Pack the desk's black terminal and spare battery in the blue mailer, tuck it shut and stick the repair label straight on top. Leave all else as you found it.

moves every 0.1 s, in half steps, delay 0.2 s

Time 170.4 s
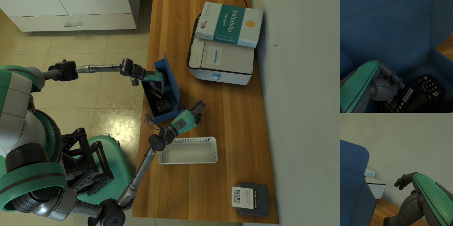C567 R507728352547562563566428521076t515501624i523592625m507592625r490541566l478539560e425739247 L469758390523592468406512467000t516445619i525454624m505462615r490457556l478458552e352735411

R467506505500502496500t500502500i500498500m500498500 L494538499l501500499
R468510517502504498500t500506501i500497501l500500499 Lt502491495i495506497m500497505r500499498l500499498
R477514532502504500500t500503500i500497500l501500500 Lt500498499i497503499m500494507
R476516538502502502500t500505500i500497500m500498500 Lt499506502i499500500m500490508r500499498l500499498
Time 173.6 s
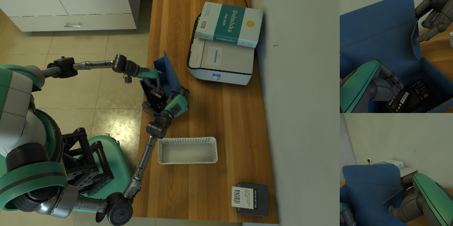C567 R488727372495560580587464533026t514528624i524570625m506566624r490541562l479540556e433732252 L465743386525592469406514468000t515446619i522454624m505463617r490457556l478458550e352732414

Rt501514496i499490498m500494498 L529406477508506479500t503494497i499506498m500495502r500499498l500499498
Rt500514496i498490498m500494498r500500499 L529406477508506479500t501503501i499501500m500491504
Rt500514496i498490498m500494498r500500499l501500499 L529408477506506479500t500512505i500496501m500487506l500499500
Rt500514495i498490497m500494498r500500499 L528408479506506479500i500497501r500501503l501501503
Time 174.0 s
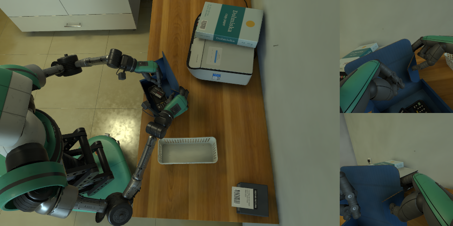C567 R488727372495560580587464533016t514533623i524566624m506562623r490542560l478540555e432732252 L470722382536589473408529473000t516446619i526454624m505462617r490456555l478458550e359728414

Rt501515495i499490498m500494499r500500499 L532412481508506479500r500502504l501502504
Rt500515495i499491498m499495499l500500499 L552428485506504483500t500511504r500502504l501502504
Rt500516494i499491498m499495499r500501499 L571452493503504486500i501499500r500501503e552466483
Rt501516493i499491497m500494498r500501499 L578480502t499511503
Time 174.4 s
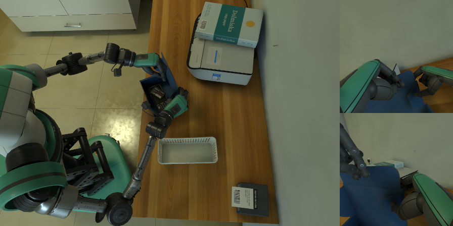C567 R488727372495560580587464533006t514538622i523560624m506557622r490541559l479540554e432732252 L477702377549584476413544479000t516447620i526451625m505457619r490458557l478458552e368722412

R502504500t501518493i499490497m500493498r500501499l500501499 L572504507m499492505l501500501
Rt501519492i498489496r500500499 L548522503r500500501
Rt501521491i498488496m499492497 L521534496t498511503i501498501
Rt501522490i498487495m499491496r500500499 L505536492t498511503
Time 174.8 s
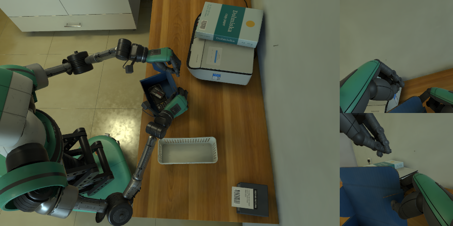C567 R488727372495560580587464533002t514540622i524558624m506555622r490542558l478541553e433732252 L492696377553582476415550482000t516447619i526452625m505457619r490458560l478460554e379716408

Rt501523490i498486495m499490496 L499528494i502498501
Rt501524489m500490496r500501499l500500499 L498516496
Rt501526488i497485495 L498506500t497511504
Rm500489495r500501499 Lt497511503i501498501m499492504
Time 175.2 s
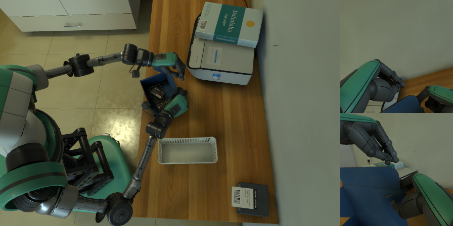C567 R488726371495560580587464533002t514540622i524558624m505555623r490542557l478541552e433732252 L495702376553581476415550482000t516448619i527451625m505457619r490458560l479460555e379719406

L500502502
hold
Lt497510503i502497501
R500504500500498500500 L492502501500498500500t496510503
R496500500500494500500e509486489 L476506499500494500500
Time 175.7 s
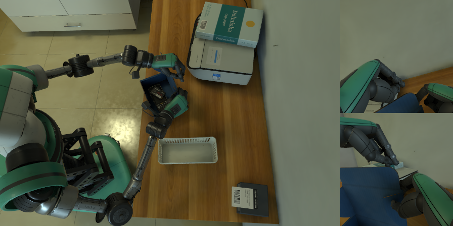C567 R488726371495560580587464532001t514540623i523558625m507554623r490543556l478541551e433732252 L495703375553581476415550482000t516449619i527452625m505457619r490458560l479460555e378719406

R494498499500494498500 L460512494500494500500
R494498499500496498500t500527487 L453520487t496510503
R496498500500498498500 L452530483m499495503
R496498498 L454538481
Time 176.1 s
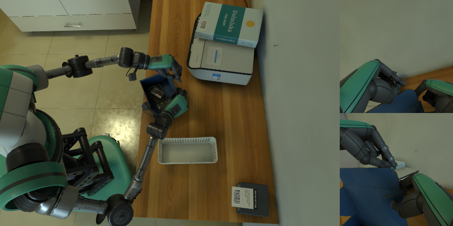C567 R487726371493560580586464535001t514539623i523557625m507554623r490543556l478541551e434731250 L490704375554581478416550479000t516451619i529449626m504454621r490458560l479460555e375722407

R492496495500500496500t503529486i498490496 L459542484
R491494493502500496500 L465542484
R489496493502500496500i499494497 L471538487i499501500
R487498491503500494500 L475532489t497505502i498501500
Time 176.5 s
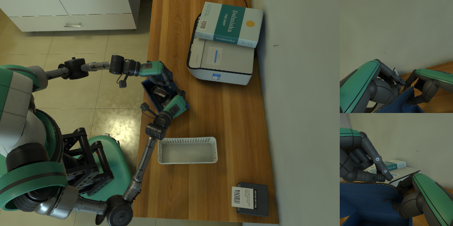C567 R485727371493560580586463536000t510538623i522552623m507554623r490543556l478541551e433731250 L480710372554581478416550479000t516453619i529448626m503451623r490458560l479460555e367728408

R483502490503500494500t507529486i500496498m498487494 L473528485502500496500i497502499
R475506489503500492500 L464524474503500488500t497502501i497503499m500501499r500500499l500500499e460526498
R467508487503500490500 L453524467504500482500t497505502i499501500m501500500e446534496
R459518484505500488500t510531486i500499500m501486493 L439528465506500481500e431540491
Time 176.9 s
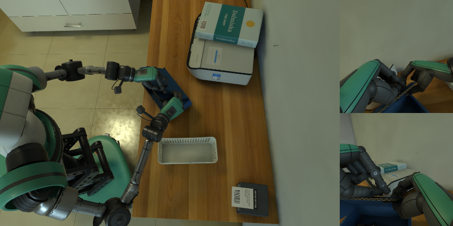C567 R482728369495559581584459535000t508538623i522550622m506555624r490543556l478541551e430733247 L474716369555581479417551479000t515454620i527450626m503449624r490458560l479460555e361733408

R458524481505500486500 L431540467506500481500m500501500r500500501l500500501e415542485
R457530483505500486500t511531485m500485492 L431548469504500480500i499501500
R463532486505500488500 L438554473504502480500
R471532489505500490500 L450556477506502481500
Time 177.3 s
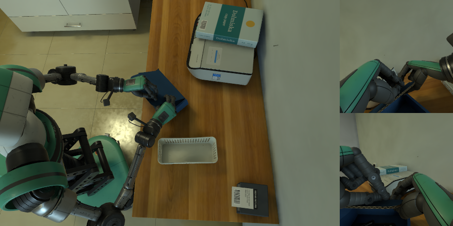C567 R475731366500556583580450533000t508538623i523549622m507556624r490543556l478541551e422739242 L463721363566573482425563481000t514453620i526450626m504449624r490458560l478460554e347740406

R481522492503500492500t512531485i500501500 L467558485506500481500
R488516497500500496500 L485560492504500480500
R494506499500500498500 L500560498504500484500i499504499m500503500
L514556503t500504501i498506498m501505499r500500501
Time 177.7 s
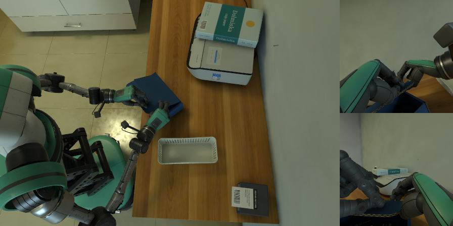C567 R468738363505552585575442531000t507538623i523549622m506556624r490543556l478541551e413744239 L453730359576563484435574483000t513452620i525450626m503448624r490458560l478460555e329747399

Rt512530486i498493497m499485493 L527554509500500502500t500503501r500501501l501501501
L537552512r500501501
R494478503 L539550514t500501501m501506499
R492478501 L537550516t501502502r500500501l500500501
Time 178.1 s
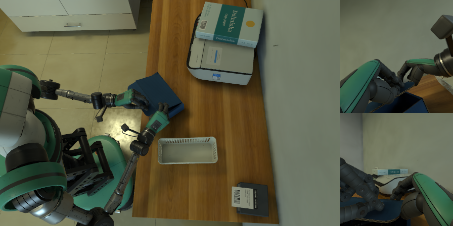C567 R468741363506551586574439530001t505538622i522550622m505559625r490543556l478541551e411745239 L454736359581556485442580486000t514453620i525452625m504448624r490459561l478460555e324750393

L529546513m501507499
L521542512t500503502i497505498
Lt500501501i497506498m501507499
Lt501500500r500500499l500500499
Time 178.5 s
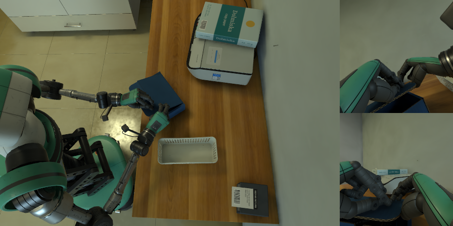C567 R468742363507550587573439529001t503538622i521548622m503560625r490543556l478541551e410746240 L459738360581556484442580486000t515450620i526451625m504448624r490459562l479461556e328751393

L513540507t501499500i497508497m501508498
Lt501497500i496508497m500509498
L512534505
L508522503t500503501i497506498m499506499
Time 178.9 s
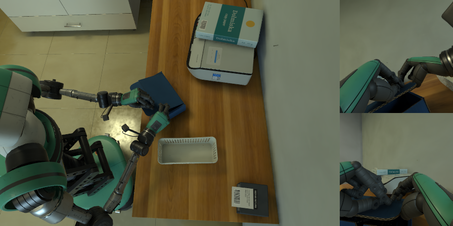C567 R468742363507550586574439529001t503539622i521548622m503560625r490543556l478541551e410746240 L459738361581556485442580485000t516450621i526451625m506448624r490459562l478461556e328750393

L502502500499498506500
L492480497499498506500e510490521
L483472492497494510500r500500501l501500501e510490521
L475472485494492515500
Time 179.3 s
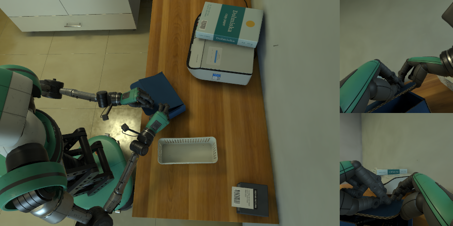C567 R468741363507550586574439529000t503539622i521548622m503559625r490543556l478541551e410746240 L459736361581557485441579485000t515450621i525451625m506449625r490459561l478461556e329750394

L475478485494492515500t501503501i498500499m500503498
L481486488497494512500t501501501i498501499
L490492495499496508500t501500500m500503498
Rt512529487m502486493 Lt501498499i498503498m500505497
